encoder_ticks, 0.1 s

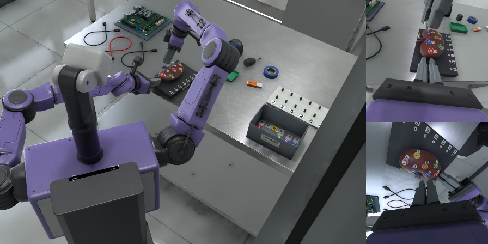R joints 151 39 9 80 7 -88 -48, 538 -365 906, 1 35 -94, -94 34 11, 9. L joints 91 -7 82 78 43 35 39, 498 -306 840, 41 -77 -50, -88 -47 0, 8. Torso joints 569. Camera -596 -8 1913, 61 -24 -76, -32 -95 4
3762,2490,2155,2959,2126,1045,1500,9,3088,1966,2979,2932,2539,2448,2497,8,569

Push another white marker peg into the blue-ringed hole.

3762,2507,2147,2987,2108,1080,1482,0,3088,1964,2976,2928,2546,2448,2492,9,569
